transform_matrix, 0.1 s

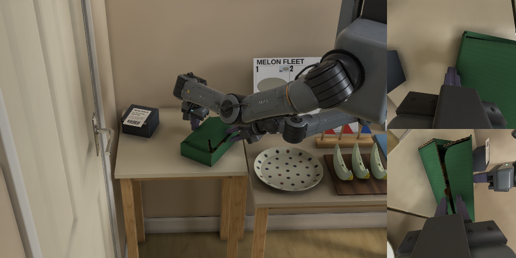R 463 37 77, 80 6 -60, 60 5 80, 24. L 616 58 63, 11 -13 -99, -99 -9 -9, 0. Base. Camera -411 1426 1289, 49 -65 -59, -80 -60 0
right matrix: -0.079 0.599 0.797 0.463 0.997 0.047 0.063 0.037 0.001 0.799 -0.601 0.077; gripper: 0.024
left matrix: 0.075 -0.992 0.106 0.616 -0.987 -0.089 -0.133 0.058 0.141 -0.094 -0.985 0.063; gripper: 0.000
base: 0.000 0.000 0.000

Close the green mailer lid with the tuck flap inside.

right matrix: -0.079 0.677 0.732 0.463 0.997 0.055 0.056 0.037 -0.002 0.734 -0.679 0.072
left matrix: 0.074 -0.992 0.102 0.615 -0.987 -0.087 -0.133 0.058 0.141 -0.091 -0.986 0.063
